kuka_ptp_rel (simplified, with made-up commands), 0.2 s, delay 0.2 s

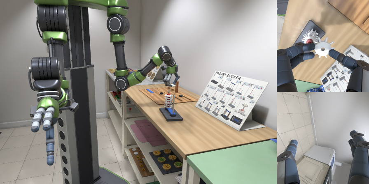R joints 35 9 121 0 -106 -1, 533 -536 227, 73 -51 -45, 37 -25 89, 126, tips 0 -75 146, 12 74 147, -12 74 147. L joints 19 -1 134 -39 -103 -138, 389 407 180, 2 8 -100, 17 98 8, 30, tips 0 21 130, 12 -25 131, -12 -26 130. Torso joints 676. Base. Camera 976 -742 482, -58 77 -26, 80 61 1

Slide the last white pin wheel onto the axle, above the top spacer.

L: PTP_REL {A1 -0.60, A2 -1.85, A3 -0.51, A4 1.01, A5 2.37, A6 1.12}
L: GRIP(15.4)
